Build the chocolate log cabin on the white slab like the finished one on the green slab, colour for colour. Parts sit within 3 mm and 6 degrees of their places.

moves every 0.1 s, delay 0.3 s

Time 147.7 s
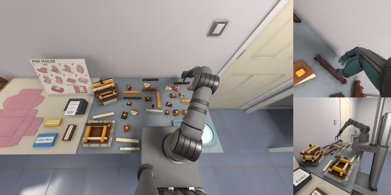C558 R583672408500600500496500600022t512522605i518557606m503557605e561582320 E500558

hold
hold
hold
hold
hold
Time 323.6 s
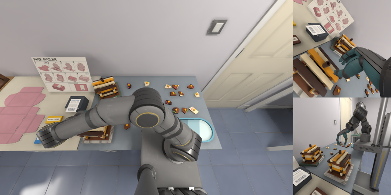C558 R422629295501600502487498599028t513519605i518559605m503559605e500560281 E500558

R517494499
R509497500
hold
hold
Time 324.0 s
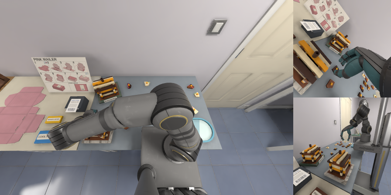C558 R434624294501600502487498599028t513519605i518559605m503559605e512552278 E500558

hold
hold
hold
hold
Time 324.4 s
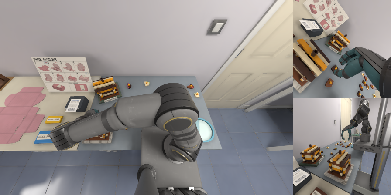C558 R435624294502600502487498599028t513519605i518559605m503559605e514551277 E500558

hold
hold
hold
hold
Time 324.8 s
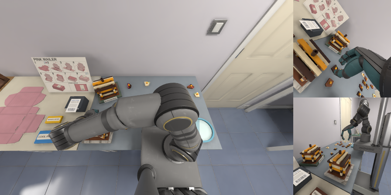C558 R435624294502600502487498599028t513519605i518559605m503559605e514551277 E500558

done
